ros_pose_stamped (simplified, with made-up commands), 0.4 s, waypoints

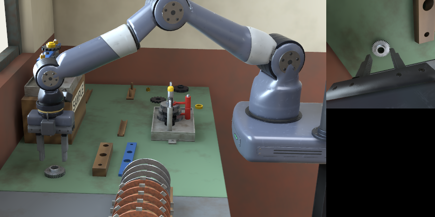R 666 207 54, 0 0 -100, -100 1 0, 48. Camera 368 1437 669, 1 -93 -36, -100 -2 2
pose: {position: {x: 0.6660, y: 0.2067, z: 0.0539}, orientation: {x: -0.705, y: 0.709, z: -0.002, w: 0.002}}
gripper: {position: 0.0477}

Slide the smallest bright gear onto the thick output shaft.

pose: {position: {x: 0.6646, y: 0.2054, z: 0.0531}, orientation: {x: -0.705, y: 0.709, z: -0.002, w: 0.003}}
